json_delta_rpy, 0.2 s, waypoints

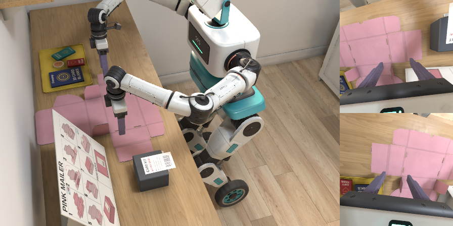R 525 -161 113, 2 14 -99, 9 99 14, 78. L 553 168 114, -1 -14 -99, 8 99 -14, 95. Base. Camera 748 1175 1199, -26 -65 -72, -93 37 1

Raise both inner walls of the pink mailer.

{"right": {"position": {"x": -24.8, "y": -31.9, "z": -24.9}, "rotation": {"roll": -0.4, "pitch": 0.4, "yaw": 0.1}, "grip": 0.90}, "left": {"position": {"x": -18.6, "y": 37.2, "z": -25.9}, "rotation": {"roll": 0.3, "pitch": 0.6, "yaw": -0.1}, "grip": 0.90}}
